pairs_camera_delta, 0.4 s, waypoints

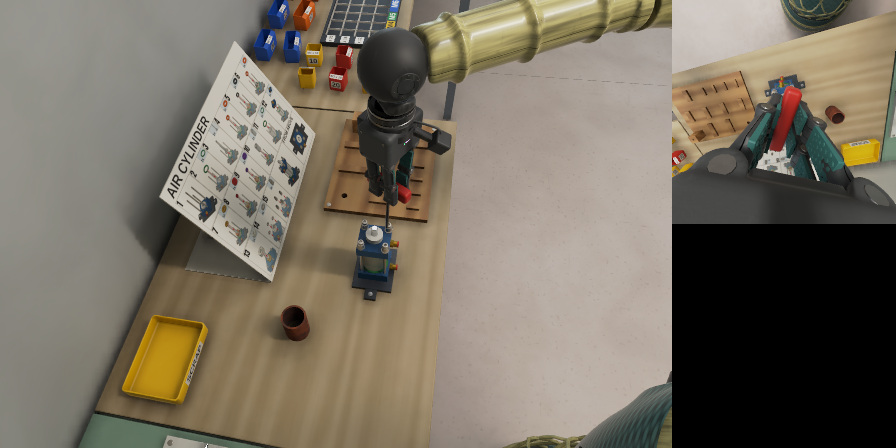R 84 -62 804, 7 56 83, -66 65 -38, 17. Base. Camera 921, -7 -56 -83

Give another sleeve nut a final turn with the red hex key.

position x=+5 y=-20 z=+17 rotation rx=-2.7 ry=-19.3 rz=-28.6 grip=-17 | base forward=+0 left=+0 turn_left=+0.0
